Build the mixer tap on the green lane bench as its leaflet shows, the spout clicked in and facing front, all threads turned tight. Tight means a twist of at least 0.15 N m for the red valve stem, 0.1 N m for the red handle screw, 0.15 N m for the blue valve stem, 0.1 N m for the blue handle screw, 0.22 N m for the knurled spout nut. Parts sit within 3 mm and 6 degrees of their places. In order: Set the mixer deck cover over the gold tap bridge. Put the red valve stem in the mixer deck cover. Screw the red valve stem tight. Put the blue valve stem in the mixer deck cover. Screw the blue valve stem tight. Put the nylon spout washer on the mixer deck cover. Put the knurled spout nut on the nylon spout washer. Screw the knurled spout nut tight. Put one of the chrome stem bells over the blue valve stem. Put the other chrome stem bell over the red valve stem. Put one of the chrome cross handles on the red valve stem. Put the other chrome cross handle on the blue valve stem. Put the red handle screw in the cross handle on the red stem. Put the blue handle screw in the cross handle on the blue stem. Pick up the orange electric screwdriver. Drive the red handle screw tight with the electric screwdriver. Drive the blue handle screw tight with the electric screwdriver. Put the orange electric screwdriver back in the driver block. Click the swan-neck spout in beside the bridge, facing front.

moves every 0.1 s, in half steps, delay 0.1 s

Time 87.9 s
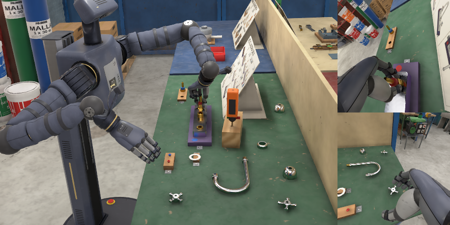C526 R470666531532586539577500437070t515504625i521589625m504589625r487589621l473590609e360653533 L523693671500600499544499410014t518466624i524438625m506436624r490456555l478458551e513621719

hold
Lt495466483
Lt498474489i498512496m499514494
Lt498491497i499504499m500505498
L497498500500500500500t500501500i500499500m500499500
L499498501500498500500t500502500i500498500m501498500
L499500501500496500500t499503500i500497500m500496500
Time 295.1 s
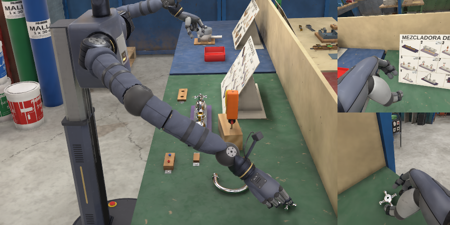C526 R574699503558577527542500409028t515517624i515576625m506543574r490540566l479539560e468625532 L524638762519587454408500461038t515479624i523426625m506427626r490459566l479461560e415616791

R510524504
R503514503
R499506499
hold
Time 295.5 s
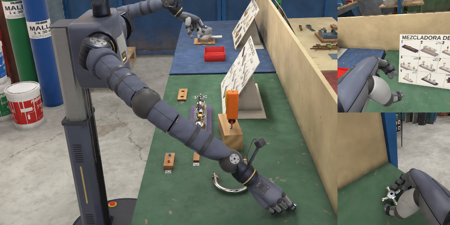C526 R576705504558577527543500410028t515517624i515576625m506543574r490540566l479539560e472629536 L524639762519587454408500461038t515479624i523426625m506427626r490459566l479461560e415616791

hold
hold
R503500500
R503498500t500505500i500497500
R501498499i500496500
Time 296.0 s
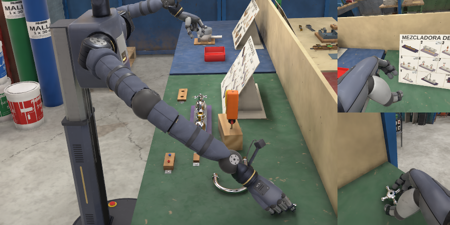C526 R576706504558577527543500410028t515517624i515576625m506543574r490540566l479539560e473630536 L524638762519587454408500461038t515479624i523426625m506427626r490459566l479461560e415616791

Rt500505500i500496500
Rt500504500i500496500
Rt500503500i500496500
Rt500503500
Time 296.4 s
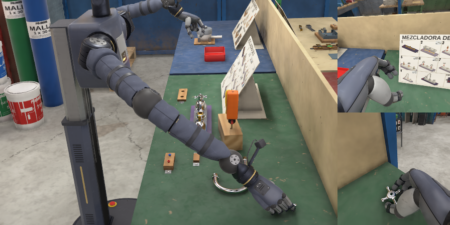C526 R577705504558577527543500410020t515523624i515572625m506543574r490540566l479539560e473629537 L524638762519587454408500461038t515479624i523426625m506427626r490459566l479461560e415616791

Rt500503500i500496500
Rt500503500i500496500
Rt500503500i500496500
Rt500504500i500496500
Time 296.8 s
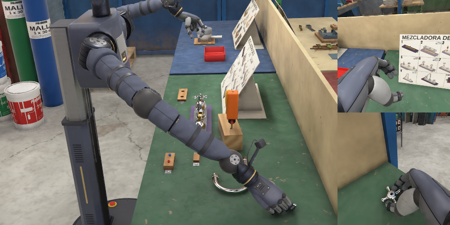C526 R577705504558577527543500410015t515526624i515568625m506543574r490540566l479539560e473629537 L524638762519587454408500461038t515479624i523426625m506427626r490459566l479461560e415616791

Ri500496500
Rt500504500i500496500
Rt500502500i500498500
Rt500507498i501493498m500500499r500500498l500500498
Rt501512496i502488496m500500497r500500497
Rt501514496i502487496l501500497
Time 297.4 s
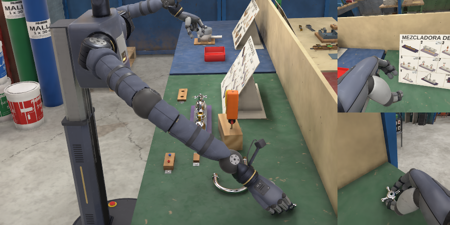C526 R577705504558577527543500410010t515529625i515565626m506543574r490540566l479539560e473629537 L524638762519587454408500461038t515479624i523426625m506427626r490459566l479461560e415616791

R500498500t501514496i502487496m500500497r500500497
R500490500m500500497r500500497l501500497
R500482500m500500497r500500497
R500470500m500500497r500500497l500500498
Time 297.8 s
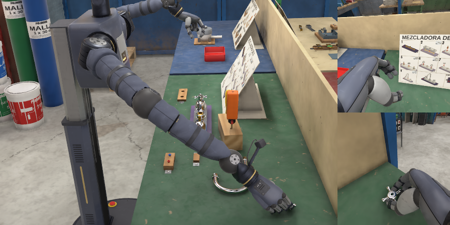C526 R577705504558577527543500410008t515530624i516563625m506543570r490540562l479539556e473629536 L524638762519587454408500461038t515479624i523426625m506427626r490459566l479461560e415616791

R499462501m500500497r500500497l500500498
R499464499
R499476501t502513496m500500497r500501498l500501498
hold
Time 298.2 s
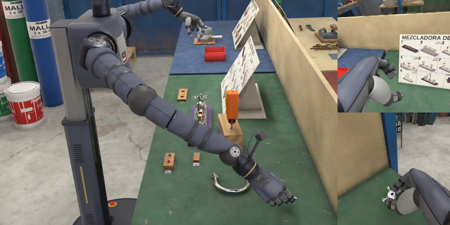C526 R577698504558577527543500410008t515530624i516563625m506543566r491540559l479540553e470625533 L524638762519587454408500461038t515479624i523426625m506427626r490459566l479461560e415616791

R501496501
Rm500501498r499501499l500501499
hold
R497500503
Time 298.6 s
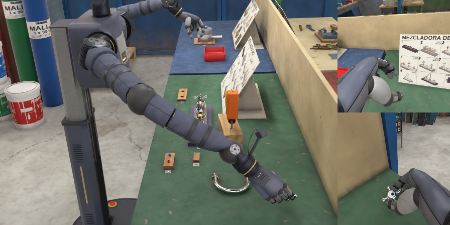C526 R577696504558577527543500410008t515531624i516564625m506544564r490541557l479541552e469624533 L524638762519587454408500461038t515479624i523426625m506427626r490459566l479461560e415616791

R492498511m500501500r500501499l500501499
R485496524500498500500
R474492547500496500500e461492474
R463486573501496501500
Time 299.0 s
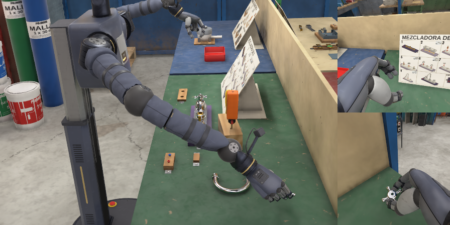C526 R575696507558577527543500410009t515531624i516564625m506545563r490542556l478542551e466624531 L524639762519587454408500461038t515479624i523426625m506427626r490459566l479461560e415616791

R452480593500494500500
R445478605500492500500
R441476613501492499500
R439478614501490499500e463488484
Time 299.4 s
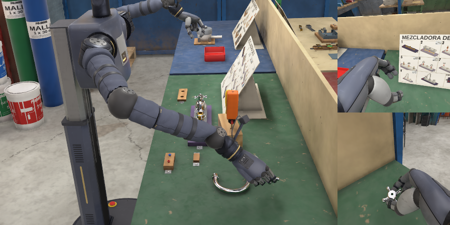C526 R566693525557577529547500412009t515531624i516563625m506545563r490542556l478542551e455623524 L524638762519587454408500461038t515479624i523426625m506427626r490459566l479461560e415616791

R441480613501490501500
R442478614501490501500
R441480615501492501500
R439480614501492501500
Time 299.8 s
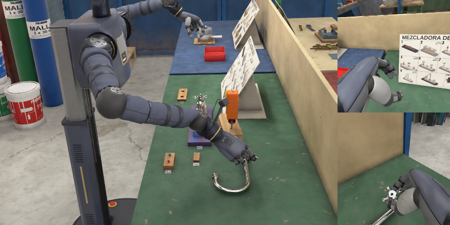C526 R553687550555576533552500415009t515531624i516563625m506545563r490542556l478542551e448621522 L524638762519587454408500461038t515479624i523426625m506427626r490459566l479461560e415616791

R441480615501490501500
R442480614501490501500t503513497r500501500e518504507
R442480614501490501500
R442480614499490501500
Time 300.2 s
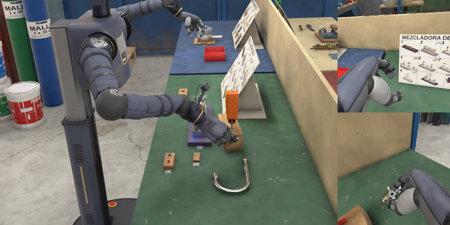C526 R541683574553576537557500418009t516531624i516563625m506545563r490542556l478542551e448622522 L524638762519587454408500461038t515479624i523426625m506427626r490459566l479461560e415616791

R439482614499492501500
R441482613500492500500e560530533
R443488607501492501500e567532543
R449494601501492501500e567540551
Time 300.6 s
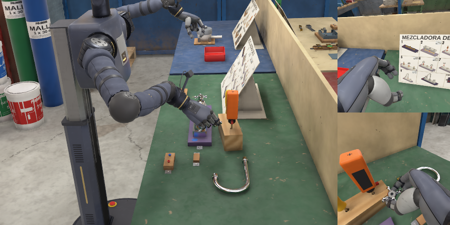C526 R528678598551576539562500421009t517531624i516563625m506545563r490543556l478542551e458627527 L524639762519587454408500461038t515479624i523426625m506427626r490459566l479461560e415616791

R456502585e559544554
R464508568500496500500e549538550
R475508546
R485506527
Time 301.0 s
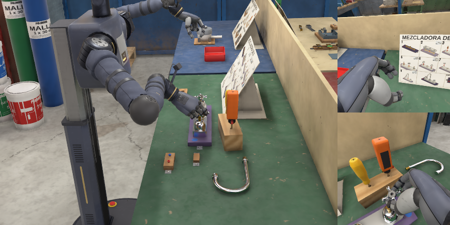C526 R519678617549576542565500424009t517531624i516563625m506545563r490543556l478542551e471636538 L524638762519587454408500461038t515479624i523426625m506427626r490459566l479461560e415616791

R493504513
Rt500513496
hold
hold
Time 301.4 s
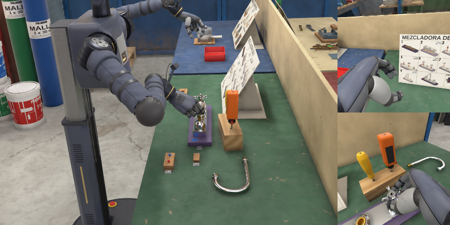C526 R517679621549576542565500424009t517531624i516563625m506545563r490543556l478542551e474639541 L524639762519587454408500461038t515479624i523426625m506427626r490459566l479461560e415616791

hold
R500502500501500499500
R500504500
R499504499501498499500
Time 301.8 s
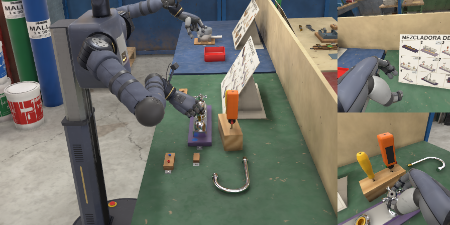C526 R517679621549576542565500424009t516531624i516564625m506545563r490543556l478542551e474639541 L524639762519587454408500461038t515479624i523426625m506427626r490459566l479461560e415616791

R499504499
R500506500501500499500
R500508500
R500508500
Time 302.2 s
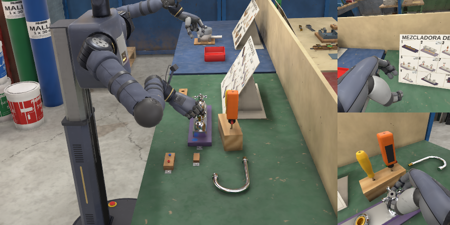C526 R517680621550575543565500424009t516531624i516564625m506545563r490543556l478542551e473639541 L524638762519587454408500461038t515479624i523426625m506427626r490459566l479461560e415616791

R500506500
R500506500
R499506499
hold
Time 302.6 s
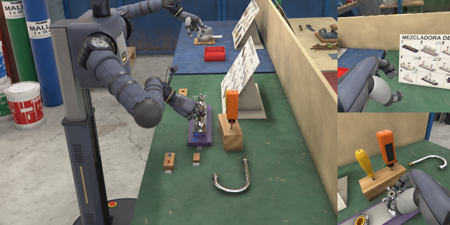C526 R517681621550575543565500424009t516531624i516563625m506545563r490543556l478542551e472640541 L524638762519587454408500461038t515479624i523426625m506427626r490459566l479461560e415616791

hold
R500498500
R499492499
R500488500
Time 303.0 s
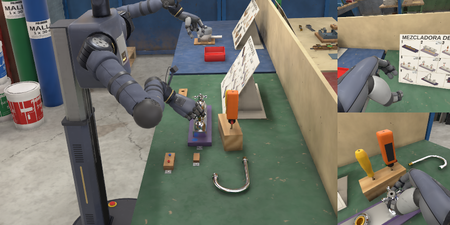C526 R517681621550575543565500424008t516531624i516563625m506545563r490543556l478542551e472640541 L524639762519587454408500461038t515479624i523426625m506427626r490459566l479461560e415616791

R500486500
R500490500
hold
hold
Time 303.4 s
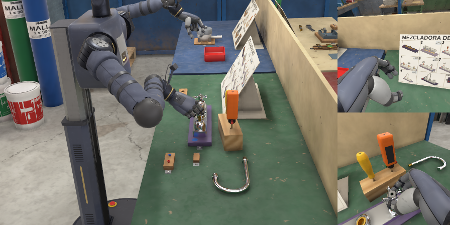C526 R517679621550575543565500424008t516531624i516563625m506545563r490543556l478542551e472639540 L524638762519587454408500461038t515479624i523426625m506427626r490459566l479461560e415616791

hold
R500500500
R500502500
hold
R500502500
R500504500
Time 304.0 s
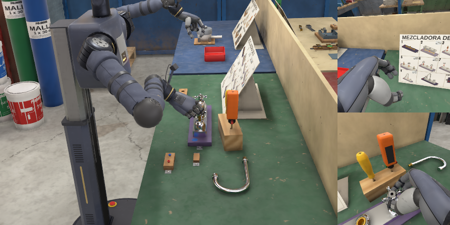C526 R517679621550575543565500424008t516531624i516563625m506545563r490543556l478542551e472639540 L524638762519587454408500461038t515479624i523426625m506427626r490459566l479461560e415616791

R499506501
R497508500
R499508499
R499508499
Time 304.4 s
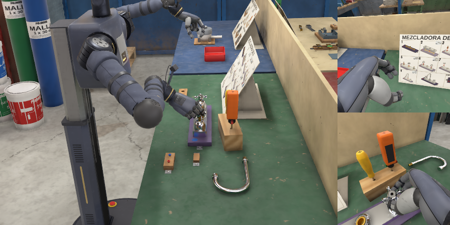C526 R517681621550575543565500424008t516531624i516563625m506545563r490543556l478542551e472640541 L524638762519587454408500461038t515479624i523426625m506427626r490459566l479461560e415616791

R500506500
Re504496501
R500504500
hold
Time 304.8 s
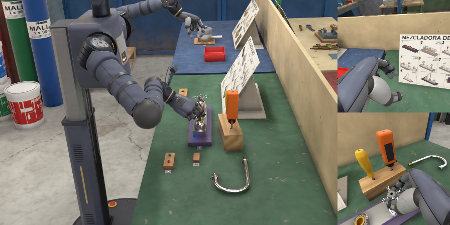C526 R517681621550575543565500424008t516531624i516563625m506545563r490543556l478542551e472640541 L524638762519587454408500461038t515479624i523426625m506427626r490459566l479461560e415616791

hold
R499506499
R499508499
hold
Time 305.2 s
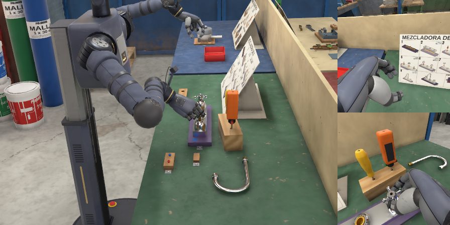C526 R517682621550575543565500424008t516531624i516563625m506545563r490543556l478542551e472640541 L524639762519587454408500461038t515479624i523426625m506427626r490459566l479461560e415616791

hold
hold
R500504500
R500508500e490514502
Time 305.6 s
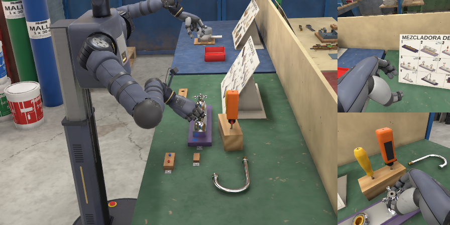C526 R517683621550575543565500424008t516531624i516564625m506545563r490543556l478542551e472640541 L524639762519587454408500461038t515479624i523426625m506427626r490459566l479461560e415616791

R500508500e487518502
R500508500e489516500
hold
hold
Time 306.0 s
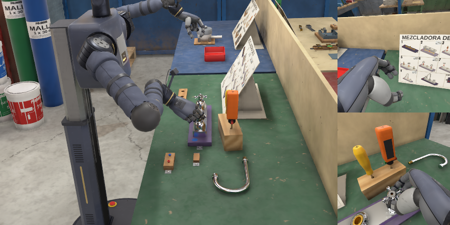C526 R517685621550575543565500424008t516531624i516564625m506545563r490543556l478542551e470643541 L524638762519587454408500461038t515479624i523426625m506427626r490459566l479461560e415616791

hold
Rt501506498i501493498
Rt501500500i500499500
Rt500499500i500501500
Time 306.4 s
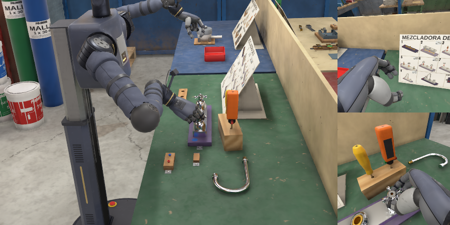C526 R517685621550575543565500424009t516531624i516564625m506545563r490543556l478542551e470643541 L524638762519587454408500461038t515479624i523426625m506427626r490459566l479461560e415616791

Rt500497500i500503500
Rt500496500i500504500
Rt500492500i500507500m500499503r500499502l500499501
Ri500505500m500499507r500498504l501497503
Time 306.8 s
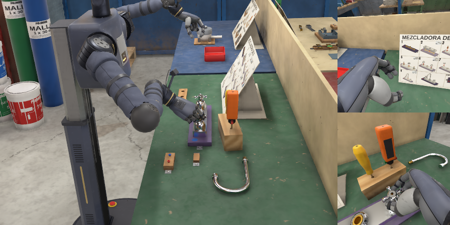C526 R517685621550575543565500424015t516527624i516568625m506545563r490543556l478542551e470643541 L524638762519587454408500461038t515479624i523426625m506427626r490459566l479461560e415616791

Rt499496500m500498507r500499503l500498504
Ri499501500m500499507r500499506l500500505
Rm500500505l500499504
Rr500499505l501499504
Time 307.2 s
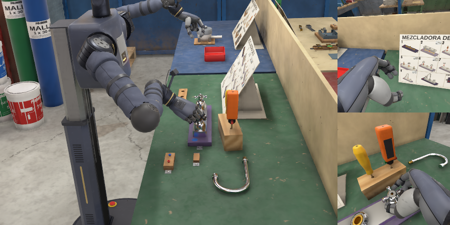C526 R517685621550575543565500424021t515522624i515572625m506543572r490541562l478540556e470643541 L524638762519587454408500461038t515479624i523426625m506427626r490459566l479461560e415616791

Rr500500502l501499503
Rr500500502
Rm500500501
hold
R500494500
R499484499
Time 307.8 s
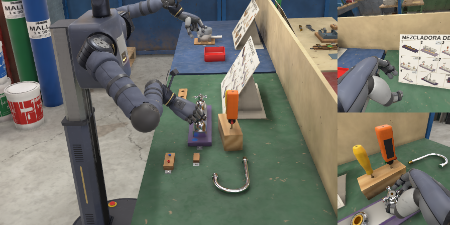C526 R517685621550575543565500424022t515522624i515573625m506543574r490540566l479539559e470643541 L524638762519587454408500461038t515479624i523426625m506427626r490459566l479461560e415616791

R499474499
R500464500
R500462500
R500470500
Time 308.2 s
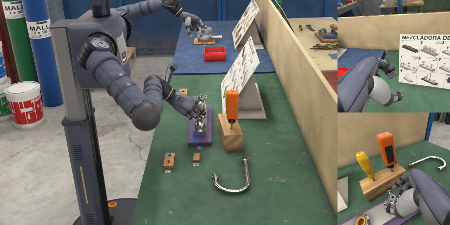C526 R517678621550575543565500424022t515522624i515573625m506543574r490540566l479539559e470642540 L524638762519587454408500461038t515479624i523426625m506427626r490459566l479461560e415616791

R500482500
R500492500
R500498500
hold
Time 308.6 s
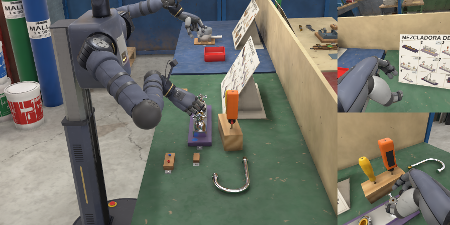C526 R517675621550575543565500424022t515522624i515573625m506543574r490540566l479539559e471641540 L524638762519587454408500461038t515479624i523426625m506427626r490459566l479461560e415616791

hold
Rt500499500i500501500
Rt500492502i500510502
Rt500480501i500520501
Rt500472499i500528498
Rt500475497i500523496
Rt500484497i500513497
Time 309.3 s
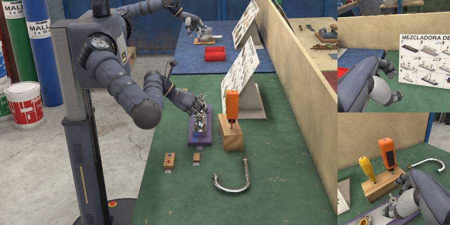C526 R517675621550575543565500424049t515504626i515592626m506543574r490540566l479539559e471641540 L524638762519587454408500461038t515479624i523426625m506427626r490459566l479461560e415616791

hold
hold
hold
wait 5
R498502493497492503500t500508502i500492502
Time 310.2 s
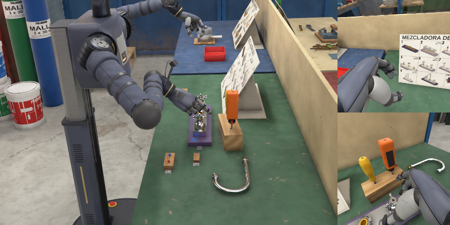C526 R517675621550575543565500424072t515488623i515605623m506543574r490540566l479539559e471641540 L524638762519587454408500461038t515479624i523426625m506427626r490459566l479461560e415616791

R498504484493482504500t500516501i500483499e480468469
R495508470487468507500t500517497i500483496e457448447
R492512459483454512500t500513494i500486490e433432432
R492514451479444513500t500511487i501488485e416424429
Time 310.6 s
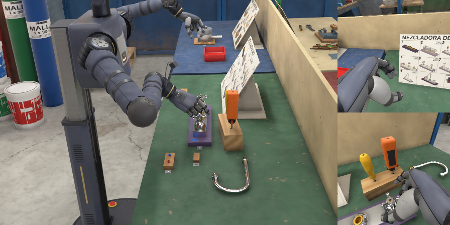C526 R516676618542579545575498433049t515502624i515589623m506543574r490540566l479539559e467635534 L524639762519587454408500461038t515479624i523426625m506427626r490459566l479461560e415616791

R494514449478436512500t501510486i502489488e413424440
R495514451476432510500t502512489i502490493
R498512453473430507500t501512494i501491498
R501512456475432503500t501509498i500495500
